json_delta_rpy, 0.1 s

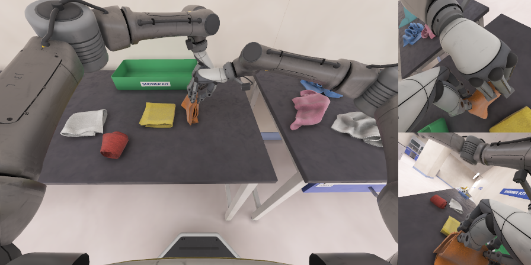R 616 19 129, 0 45 -89, 0 89 45, 4, tips 16 36 134, 26 54 136, 9 58 138, -11 53 132. L 706 11 125, -1 45 -89, -1 89 45, 3, tips 16 -37 135, 26 -55 136, 9 -56 135, -11 -52 131. Base. Head 0 49. Camera 135 0 482, 66 0 -75, 0 -100 0

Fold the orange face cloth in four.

{"right": {"position": {"x": 0.2, "y": -10.9, "z": -4.7}, "grip": 0.00}, "left": {"position": {"x": -0.1, "y": -10.7, "z": -4.9}, "grip": 0.00}}
